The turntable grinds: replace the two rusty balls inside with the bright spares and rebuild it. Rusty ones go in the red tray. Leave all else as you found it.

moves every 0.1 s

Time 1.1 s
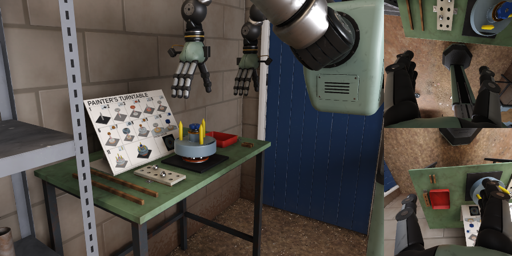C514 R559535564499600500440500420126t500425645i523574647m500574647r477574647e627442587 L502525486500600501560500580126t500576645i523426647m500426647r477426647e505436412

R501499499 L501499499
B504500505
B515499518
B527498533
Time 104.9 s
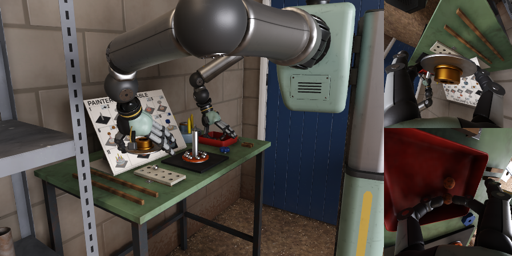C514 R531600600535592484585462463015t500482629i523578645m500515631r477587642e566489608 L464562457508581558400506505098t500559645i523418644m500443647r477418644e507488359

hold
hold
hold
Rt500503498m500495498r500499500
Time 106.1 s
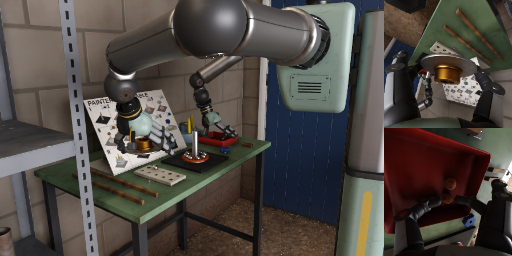C514 R530600600535593484585462463025t500478629i523589639m500520631r477592638e566490608 L464562457508581558400506505098t500559645i523418644m500443647r477418644e507488359

Ri500513491
Ri500510492
Ri500506494
Ri500504496r500510492
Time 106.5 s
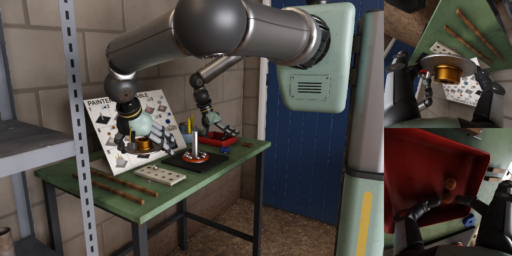C514 R530600600534593484585462463027t500477629i523598633m500521631r477594636e566490608 L464562457508581558400506505098t500559645i523418644m500443647r477418644e507488359

Ri500504496m500500499
R502494500i500504496
R502483500r500504496
R501470500e503480501
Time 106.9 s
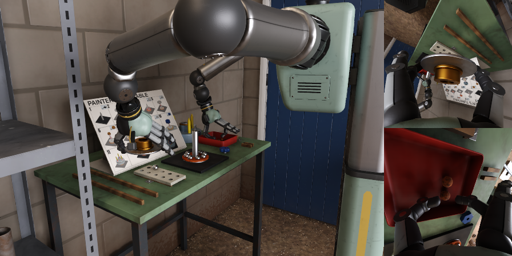C514 R531596600534593484585462463027t500476629i523598633m500521630r477601631e567488608 L463562457508581558400506505098t500559645i523418644m500443647r477418644e507488359

R500459500
R496456492501502501500i500507494r500502498
R486459478502505501500e495473492
R476462466503508502500i500504496e486474486
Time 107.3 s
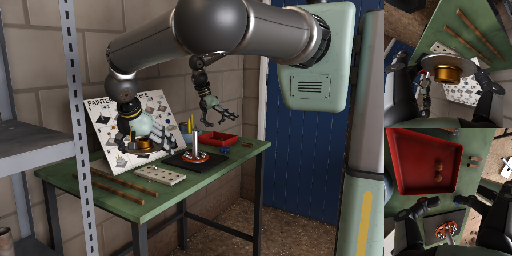C514 R526578594532594485583465457027t500476629i523603629m500521630r477600632e569476608 L464562457508581558400506505098t500559645i523418644m500443647r477418644e507487359

R468462456504510503500i500501499e481471480
R465463450504512503500e478474477
R464464448504512503500i500503498e476475473
R463468446503513503500e474481471
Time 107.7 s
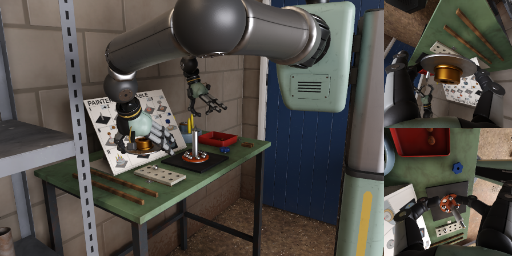C514 R510562572525596486576472441027t500476629i523602630m500521630r477599632e561464599 L463562457508581558400506505098t500559645i523418644m500443647r477418644e507487359

R461476445503513504500i500501499e472491470
R460489443503514504500e468503469
R460502443503514504500e465511466
R460515444503514504500e464518463
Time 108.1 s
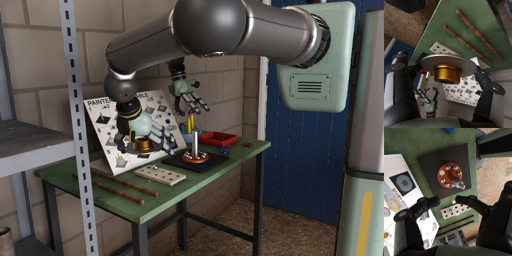C514 R491559547517598487563479425027t500476629i523603629m500521630r477599632e548463585 L464562457508581558400506505098t500559645i523418644m500443647r477418644e507487359

R462526447503514505500
R465534449502513505500
R466538451502512504500
R468538454502511504500
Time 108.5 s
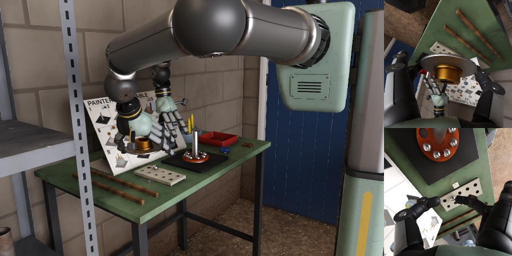C514 R475574524510599488548484414027t500476629i523603629m500521630r477599632e533475567 L464562457508581558400506505098t500559645i523418644m500443647r477418644e507487359

R471535459501510504500
R477528468501509504500
R484520479501506503500
R491512488500503503500
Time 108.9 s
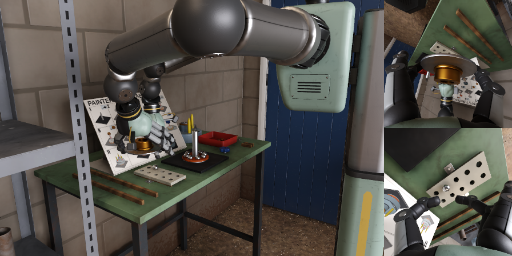C514 R465586511505599488539487409027t500476629i523603629m500521630r477599632e526487550 L463562457508581558400506505098t500559645i523418644m500443647r477418644e507487359

R497505496500501502500
hold
hold
hold
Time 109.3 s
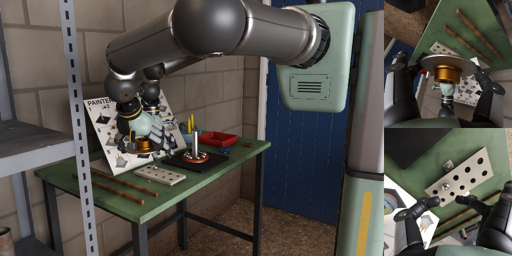C514 R464586511504599488539488409027t500476629i523603629m500521630r477599632e526488549 L464562457508581558400506505098t500559645i523418644m500443647r477418644e507487359

R502498500
hold
hold
R503499501
